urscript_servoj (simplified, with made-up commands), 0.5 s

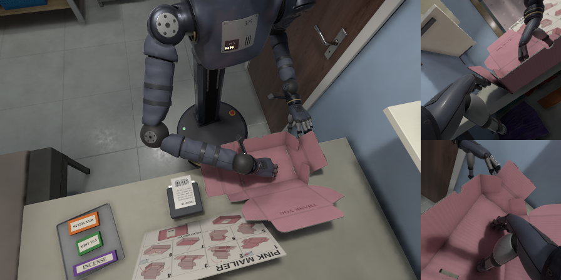R joints 46 28 -69 89 71 -53 -32, 487 -8 836, 2 2 -100, 18 98 2, 93, tips 15 -7 124, 21 100 125, 4 100 125, -12 101 122, -28 100 105. L joints -35 19 -4 116 43 1 -30, 405 215 846, 68 -14 -72, -71 14 -69, 96, tips 15 11 123, 21 -102 125, 4 -106 125, -12 -105 122, -28 -102 104. Torso joints 759. Base. Camera 634 -320 1739, -35 17 -92, 36 93 4
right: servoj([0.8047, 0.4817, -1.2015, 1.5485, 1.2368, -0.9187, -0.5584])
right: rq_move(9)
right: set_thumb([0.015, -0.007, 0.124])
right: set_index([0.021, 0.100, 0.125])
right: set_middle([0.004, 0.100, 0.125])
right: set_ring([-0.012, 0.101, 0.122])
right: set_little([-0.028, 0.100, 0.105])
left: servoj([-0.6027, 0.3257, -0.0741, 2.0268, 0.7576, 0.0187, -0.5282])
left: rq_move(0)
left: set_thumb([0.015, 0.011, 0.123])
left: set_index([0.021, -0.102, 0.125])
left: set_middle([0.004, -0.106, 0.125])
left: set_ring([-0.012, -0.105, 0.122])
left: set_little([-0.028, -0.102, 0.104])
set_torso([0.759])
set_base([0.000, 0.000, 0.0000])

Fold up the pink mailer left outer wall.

right: servoj([0.7918, 0.4744, -1.2131, 1.5123, 1.2463, -0.9174, -0.5865])
right: rq_move(49)
right: set_thumb([0.016, 0.003, 0.126])
right: set_index([0.021, 0.101, 0.125])
right: set_middle([0.005, 0.089, 0.127])
left: servoj([-0.4777, 0.3442, 0.0690, 2.2076, 0.7686, -0.6069, -0.4600])
left: rq_move(1)
left: set_index([0.022, -0.106, 0.124])
left: set_middle([0.004, -0.105, 0.126])
left: set_ring([-0.012, -0.104, 0.122])
left: set_little([-0.028, -0.104, 0.103])
set_torso([0.758])
set_base([0.000, 0.000, 0.0001])
